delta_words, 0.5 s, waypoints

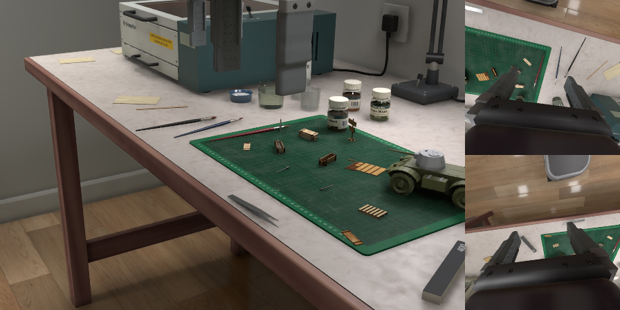R 24 139 578, 0 100 0, -55 0 83, 94. L -30 200 1005, 0 100 0, -55 0 83, 94. Camera 374, 0 37 93, 100 0 0

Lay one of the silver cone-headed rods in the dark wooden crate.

R down 55 L down 55
